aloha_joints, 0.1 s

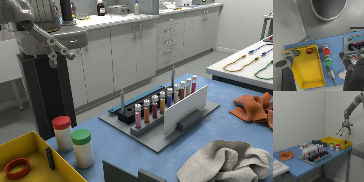R joints 19 16 -2 109 -16 64 -126, 516 -178 250, 0 0 -100, 7 100 0, 143, tips 0 -85 177, 30 125 157, 0 81 179, -30 125 157. Torso joints 775. Camera 1157 -250 435, -75 51 -42, 57 82 -2
[0.338, 0.280, -0.043, 1.907, -0.282, 1.116, -2.199, 0.94, 0.000, -0.085, 0.177, 0.030, 0.125, 0.157, 0.000, 0.081, 0.179, -0.030, 0.125, 0.157, 0.775]

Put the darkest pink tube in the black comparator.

[0.293, 0.281, -0.044, 1.915, -0.256, 1.094, -2.038, 0.83, 0.000, -0.076, 0.176, 0.030, 0.125, 0.157, 0.000, 0.071, 0.178, -0.030, 0.125, 0.157, 0.775]
